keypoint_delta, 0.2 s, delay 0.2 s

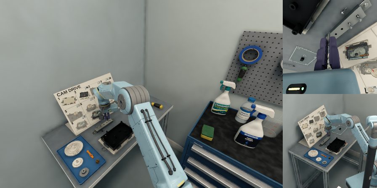R -225 576 628, -1 100 1, -97 0 -25, 5. Base. Camera 682, 0 53 85, 100 0 0

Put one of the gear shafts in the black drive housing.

R584500457495500498504500500 B500500500
